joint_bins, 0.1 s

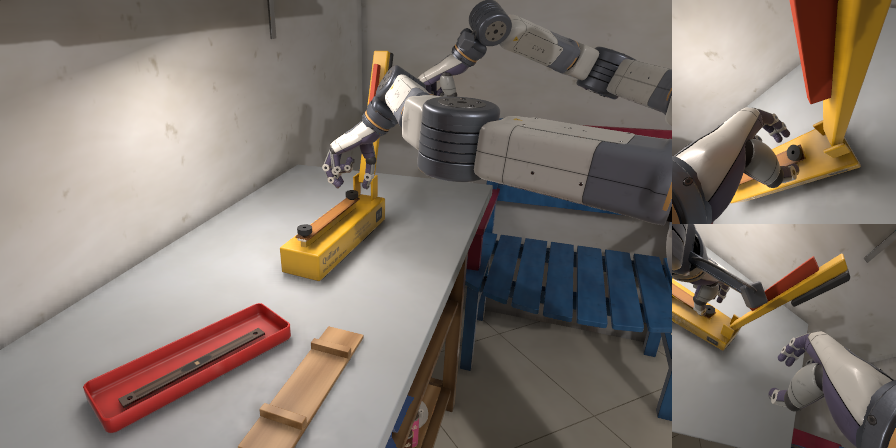R joints 93 56 -71 101 -109 84 -138, 600 -274 224, 0 0 -100, 100 3 0, 44, tips 15 17 125, 24 76 125, 6 76 125, -10 40 66, -22 39 60. L joints 93 -4 -91 54 59 -78 70, 702 -71 119, 0 0 -100, -99 -17 0, 44, tips 15 -17 124, 24 -77 125, 6 -76 125, -10 -40 66, -21 -39 60. Torso joints 585. Base. Camera 225 806 475, 46 -78 -41, -87 -50 -3

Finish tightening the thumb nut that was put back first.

128 128 128 128 128 128 128 118 128 128 128 128 128 128 128 128 128 128 128 128 128 128 128 126 126 127 125 127 130 127 103 128 124 128 128 131 128 128 132 128 128 128 128 128 128 128 128 128 128 128
